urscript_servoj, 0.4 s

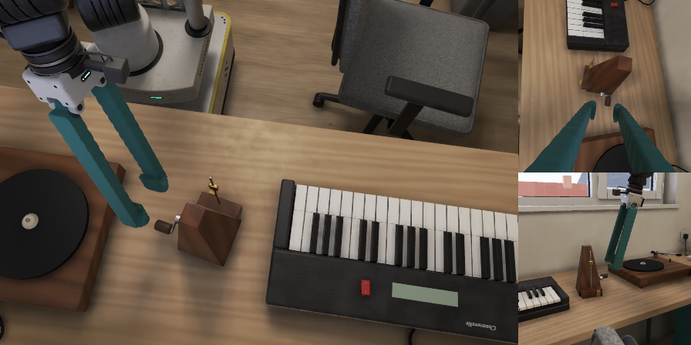R joints -27 -1 115 1 49 -53, 635 295 132, 27 15 -95, 95 -20 24, 50. Torso joints 101. Camera 805 534 827, -34 -5 -94, -15 99 0
servoj([-0.4682, -0.0258, 1.9989, 0.0115, 0.8554, -0.9289])
rq_move(189)
set_torso([0.101])

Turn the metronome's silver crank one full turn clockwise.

servoj([-0.4758, -0.0215, 2.0027, 0.0089, 0.8458, -0.9198])
rq_move(215)
